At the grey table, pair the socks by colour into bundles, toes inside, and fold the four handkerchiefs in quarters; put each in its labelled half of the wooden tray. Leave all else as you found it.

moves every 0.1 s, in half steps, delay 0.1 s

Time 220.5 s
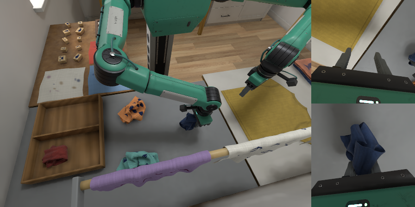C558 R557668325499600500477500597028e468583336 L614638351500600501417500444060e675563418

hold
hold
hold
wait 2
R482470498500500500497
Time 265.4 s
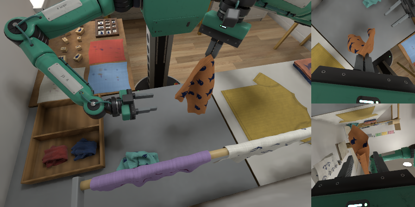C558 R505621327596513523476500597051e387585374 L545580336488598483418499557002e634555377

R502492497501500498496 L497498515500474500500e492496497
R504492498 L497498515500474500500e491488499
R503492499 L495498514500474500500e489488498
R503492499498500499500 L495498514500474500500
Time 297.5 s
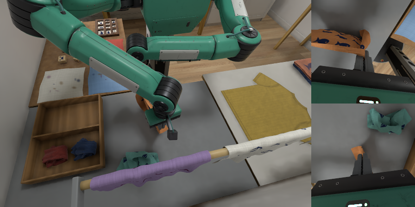C558 R511632305500600500408500461002e433546344 L492631351505600503459499591002e581581365

R482440502 L479442502501500496500e467452502
R480444501e490490508 L479446502501500496500e469444503
R487466501e490492508 L486466503e482466502
L496488502
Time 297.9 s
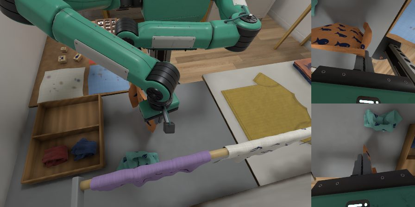C558 R507620305500600500408500460002e428541348 L487620351508600504459500591002e574571365

R503498499
hold
hold
hold
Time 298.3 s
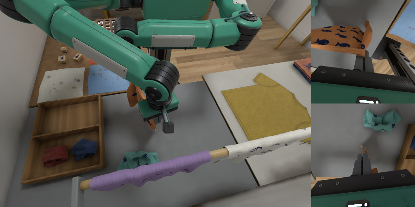C558 R507620305500600500408500460002e428540348 L487619350508600504459499591002e574569365

hold
hold
hold
hold
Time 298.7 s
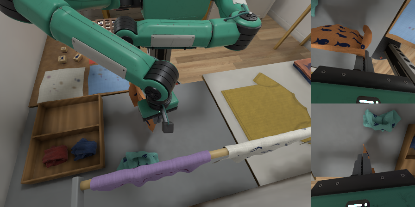C558 R507620305500600500408500460002e428540348 L487619351508600504459499591002e573569365

L502498504
hold
hold
hold
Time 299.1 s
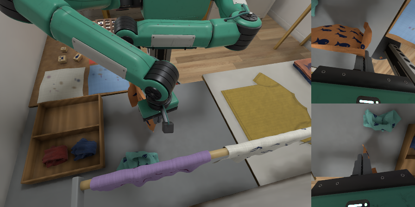C558 R507620305500600500408500460002e428540348 L487619351508600504459499591002e574569365

hold
hold
hold
hold
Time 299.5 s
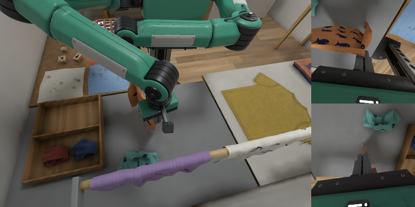C558 R507620305500600500408500460002e428540348 L487619351508600504459499591002e574569365

hold
hold
hold
hold
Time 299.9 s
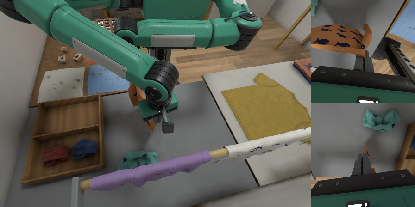C558 R507620305500600500408500460002e428540348 L487619351508600504459499591002e574569365

hold
hold
hold
hold
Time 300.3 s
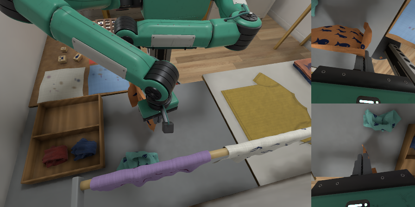C558 R507620305500600500408500460002e428540348 L487619351508600504459499591002e574569365

hold
hold
R515510503 L517512504499502502500
R529524503 L530526506499504502500
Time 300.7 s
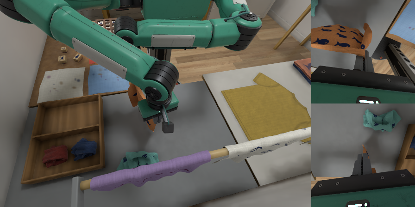C558 R507620305500600500408500460002e428540348 L487620351508600504460500591002e574569365

R537530503 L537530506499504502500
R537530503500502500500 L537528506499504502500
R532528503 L536526508
R532526503498502499500 L534526507499502502500
